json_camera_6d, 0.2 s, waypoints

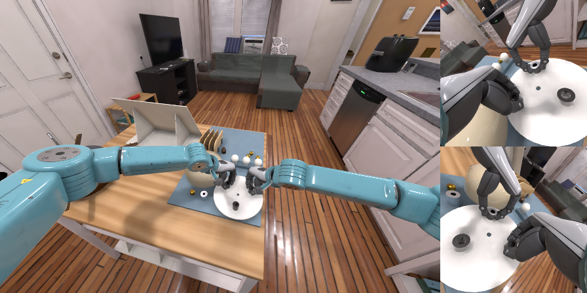R 122 166 576, -15 80 59, -25 -61 76, 15, tips 15 30 124, 21 60 125, 4 61 126. L 33 152 595, 11 84 54, -68 46 -57, 16, tips 15 -30 124, 21 -61 125, 4 -62 125. Base. Head 0 39. Camera 541, 0 -78 -63
{"right": {"position": [0.122, 0.166, 0.576], "rotation": [-0.959, 0.035, -0.283, -0.245, -0.606, 0.757], "gripper": 0.015, "thumb": [0.015, 0.030, 0.124], "index": [0.021, 0.060, 0.125], "middle": [0.004, 0.061, 0.126]}, "left": {"position": [0.033, 0.152, 0.595], "rotation": [0.726, 0.301, -0.618, -0.679, 0.457, -0.575], "gripper": 0.016, "thumb": [0.015, -0.030, 0.124], "index": [0.021, -0.061, 0.125], "middle": [0.004, -0.062, 0.125]}, "base": [0.000, 0.000, 0.000], "head": [0.000, 0.681]}

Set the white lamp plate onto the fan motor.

{"right": {"position": [0.122, 0.158, 0.570], "rotation": [-0.960, 0.035, -0.279, -0.241, -0.612, 0.753], "gripper": 0.000, "thumb": [0.016, 0.045, 0.119], "index": [0.020, 0.051, 0.122], "middle": [0.004, 0.057, 0.124]}, "left": {"position": [0.033, 0.144, 0.589], "rotation": [0.727, 0.301, -0.618, -0.678, 0.457, -0.575], "gripper": 0.001, "thumb": [0.016, -0.046, 0.119], "index": [0.021, -0.051, 0.122], "middle": [0.004, -0.055, 0.123]}, "base": [0.000, 0.000, 0.000], "head": [-0.013, 0.696]}
